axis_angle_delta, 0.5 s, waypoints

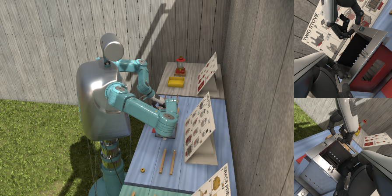R 398 -147 135, 1 0 -100, 50 87 1, 7, tips 17 31 108, 18 61 109, 6 45 63. L 384 8 135, 14 23 -96, -86 51 -1, 7, tips 18 -31 108, 18 -61 109, 6 -45 63. Base. Camera -147 -1364 1073, 26 83 -50, 95 -32 -3

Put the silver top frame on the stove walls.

right position: 0.0 0.0 -1.1; rotation: 0.76 -0.39 -0.51 0.4; gripper: 0.0; thumb: 0.4 2.3 -1.5; index: 0.5 -2.3 -1.6; middle: 0.0 0.0 0.0
left position: 0.0 0.0 -1.1; rotation: 0.85 -0.19 0.49 0.5; gripper: 0.0; thumb: 0.3 -2.4 -1.5; index: 0.6 2.4 -1.8; middle: 0.0 0.0 0.0
base: 0.0 0.0 0.0
